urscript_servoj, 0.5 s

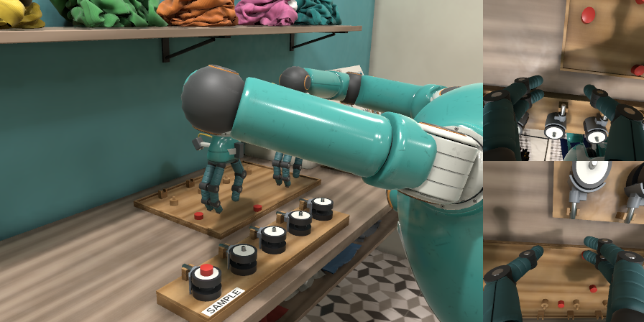R joints 109 56 -62 116 97 -96 -3, 436 -81 95, 0 4 -100, 3 100 4, 58, tips 0 -38 146, 12 37 147, -12 37 146. L joints 128 63 -89 105 -75 84 -29, 498 132 94, 0 3 -100, -11 -99 -3, 59, tips 0 39 146, 12 -37 147, -12 -37 147. Torso joints 366. Base. Camera 33 912 468, 46 -84 -30, -88 -48 1
servoj([1.9064, 0.9824, -1.0742, 2.0223, 1.6906, -1.6823, -0.0568]) # right
rq_move(138) # right
set_thumb([0.000, -0.038, 0.146]) # right
set_index([0.012, 0.037, 0.147]) # right
set_middle([-0.012, 0.037, 0.146]) # right
servoj([2.2321, 1.0935, -1.5591, 1.8273, -1.3102, 1.4607, -0.4984]) # left
rq_move(137) # left
set_thumb([0.000, 0.039, 0.146]) # left
set_index([0.012, -0.037, 0.147]) # left
set_middle([-0.012, -0.037, 0.147]) # left
set_torso([0.366])
set_base([0.000, 0.000, 0.0000])

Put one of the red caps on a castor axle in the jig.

servoj([1.7987, 1.2042, -1.0667, 1.8852, 1.6634, -1.6418, -0.4658]) # right
rq_move(137) # right
set_thumb([0.000, -0.039, 0.146]) # right
set_index([0.012, 0.038, 0.147]) # right
servoj([2.2104, 0.7026, -1.5556, 1.2966, -1.3329, 1.4916, -0.6731]) # left
rq_move(135) # left
set_index([0.012, -0.038, 0.147]) # left
set_middle([-0.012, -0.038, 0.147]) # left
set_base([0.000, 0.000, -0.0001])
